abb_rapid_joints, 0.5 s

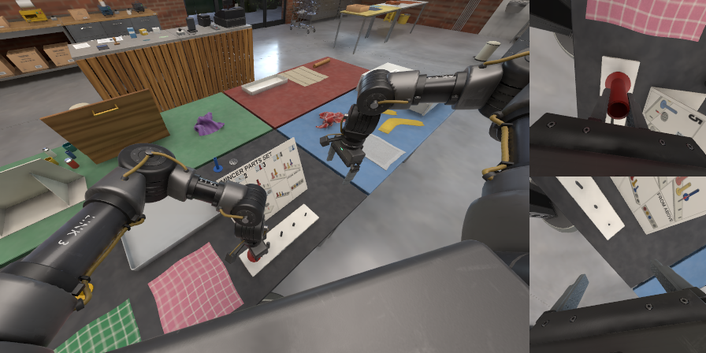R joints 110 52 -120 110 -73 7 56, 480 -387 311, 0 0 -100, 100 0 0, 110. L joints 79 -11 -116 103 -69 -16 133, 331 -32 134, 0 0 -100, 94 34 0, 27. Torso joints 905. Base. Head -14 50. Camera 124 -19 796, 62 -16 -77, -25 -97 0
T_ROB_R: MoveAbsJ [109.8,52.0,-120.1,109.7,-72.7,6.5,55.6], vmax, fine, tool0;
T_ROB_R: g_MoveTo 110.0;
T_ROB_L: MoveAbsJ [79.0,-10.7,-116.2,102.7,-68.5,-16.1,132.8], vmax, fine, tool0;
T_ROB_L: g_MoveTo 27.5;
Set_torso [904.8];
Set_base [0.0,0.0,0.0];
Set_head [-14.3,50.4];

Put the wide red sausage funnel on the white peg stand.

T_ROB_R: MoveAbsJ [109.8,52.0,-120.1,109.6,-72.7,6.5,55.5], vmax, fine, tool0;
T_ROB_L: MoveAbsJ [76.3,-10.1,-118.1,99.9,-66.7,-17.8,129.6], vmax, fine, tool0;
T_ROB_L: g_MoveTo 22.1;
Set_head [-14.3,50.5];
